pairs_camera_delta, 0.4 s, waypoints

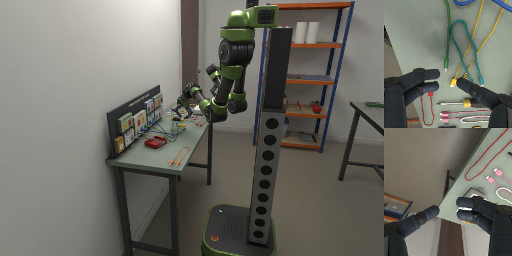R 208 -257 1952, -2 77 63, -95 18 -25, 27, tips 0 -22 130, 12 22 130, -12 21 131. L -61 -70 1755, -1 91 42, -91 -18 37, 26, tips 0 22 129, 12 -21 130, -12 -21 130. Base. Camera 1544, 0 -93 -37

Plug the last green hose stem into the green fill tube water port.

R: position x=+0 y=+0 z=+0 grip=-1 thumb thumb_x=+0 thumb_y=+0 thumb_z=+0 index index_x=+0 index_y=+1 index_z=+0 middle middle_x=+0 middle_y=+1 middle_z=+0 | L: position x=+1 y=+52 z=+19 rotation rx=+0.1 ry=+0.0 rz=+0.0 thumb thumb_x=+0 thumb_y=+0 thumb_z=+0 index index_x=+0 index_y=+0 index_z=+0 middle middle_x=+0 middle_y=+0 middle_z=+0 | base forward=+0 left=+0 turn_left=+0.0
